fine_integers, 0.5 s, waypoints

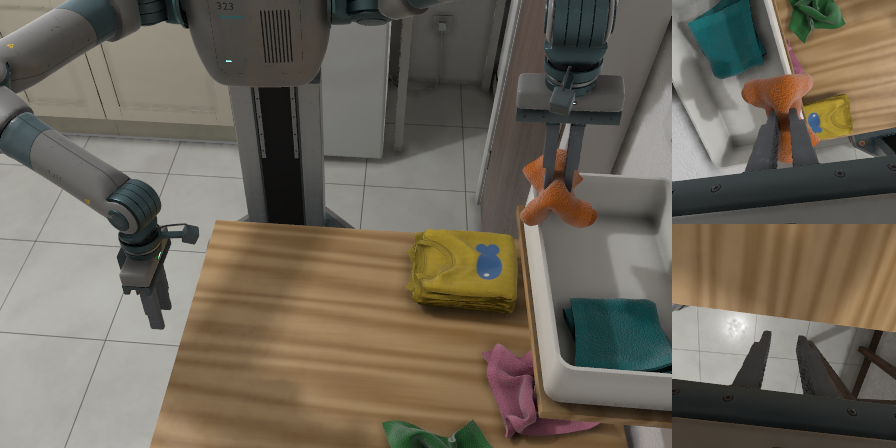R 654 -152 136, 10 0 -99, 99 -7 10, 36. L 666 498 494, 6 12 -99, -21 -97 -13, 15. Base. Camera 1388 198 1184, -68 -2 -74, -2 100 -1
65395,-15204,13643,22418,20929,1132,3615,66638,49761,49396,-29995,3301,-660,1452,0,0,0

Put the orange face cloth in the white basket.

65390,-15206,13661,22424,20933,1145,3615,66014,61723,49035,-30034,1104,-344,795,4,-2,2
